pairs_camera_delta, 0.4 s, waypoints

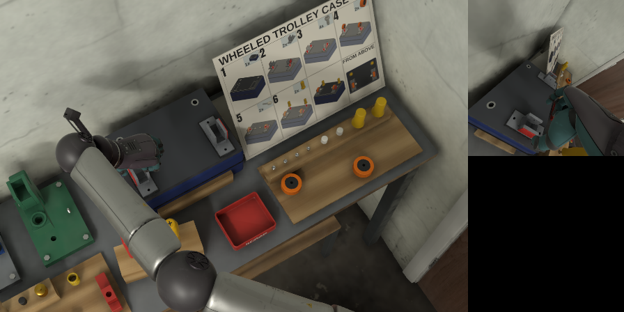R -200 13 1513, 3 41 91, 86 -47 19, 49, tips 15 2 124, 15 88 124, 7 44 74, -10 40 66, -21 39 60. Base. Camera 2330, -1 -42 -91

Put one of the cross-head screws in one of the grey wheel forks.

position x=+94 y=-9 z=+17 rotation rx=+0.0 ry=+0.0 rz=+0.0 grip=-26 thumb thumb_x=+2 thumb_y=+20 thumb_z=-17 index index_x=+2 index_y=-20 index_z=-16 middle middle_x=+0 middle_y=+0 middle_z=+0 ring ring_x=+0 ring_y=+0 ring_z=+0 little little_x=+0 little_y=+0 little_z=+0 | base forward=-1 left=+0 turn_left=+0.0
